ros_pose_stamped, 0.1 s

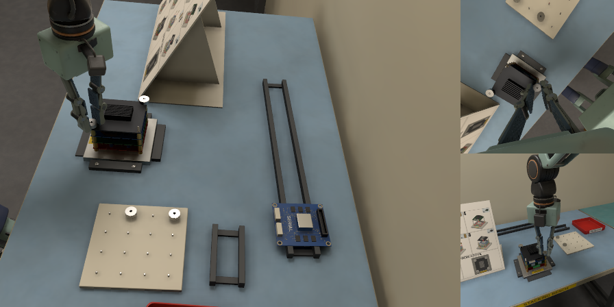R 376 103 101, 0 0 -100, -64 -77 0, 18. Base. Camera 585 -499 675, 6 68 -73, 100 1 9
pose: {position: {x: 0.3764, y: 0.1031, z: 0.1009}, orientation: {x: 0.940, y: -0.341, z: 0.001, w: 0.002}}
gripper: {position: 0.0183}
base: {forward: 0.0000, left: 0.0000, turn_left: 0.000}

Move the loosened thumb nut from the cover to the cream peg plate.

pose: {position: {x: 0.3764, y: 0.1031, z: 0.1019}, orientation: {x: 0.992, y: -0.129, z: 0.002, w: 0.002}}
gripper: {position: 0.0096}
base: {forward: 0.0000, left: 0.0001, turn_left: 0.000}
